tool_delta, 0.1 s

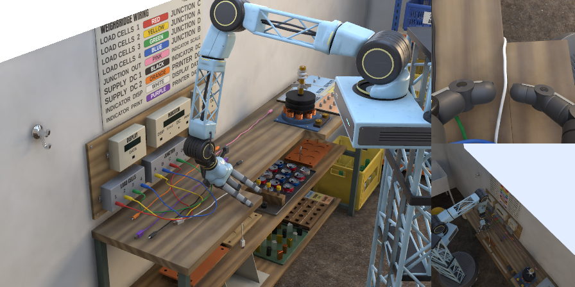R 55 1210 2015, 37 83 41, 78 -5 -62, 15, tips 0 -20 158, 30 125 157, 0 18 160, -30 121 160. Base. Camera 2041, 0 45 89, 100 -1 0

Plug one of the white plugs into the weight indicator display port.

R499501502499500500499t500500500i500500500m500500500r500505496 B500500500
